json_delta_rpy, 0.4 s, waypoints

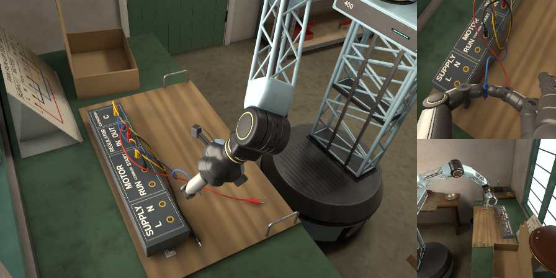R 896 190 115, 26 -40 -88, -92 -37 -11, 5, tips 0 -17 158, 30 110 168, 0 12 160, -30 110 168. Camera 1213 661 847, -42 -57 -71, -84 53 7

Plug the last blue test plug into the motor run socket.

{"arm": {"position": {"x": 43.0, "y": -57.8, "z": 18.9}, "rotation": {"roll": -23.6, "pitch": -8.8, "yaw": 11.3}, "grip": 0.00, "thumb": {"thumb_x": 0.0, "thumb_y": 9.0, "thumb_z": -4.9}, "index": {"index_x": 0.0, "index_y": -2.0, "index_z": 1.0}, "middle": {"middle_x": 0.0, "middle_y": -14.1, "middle_z": -7.8}, "ring": {"ring_x": 0.0, "ring_y": -1.0, "ring_z": 1.0}}}
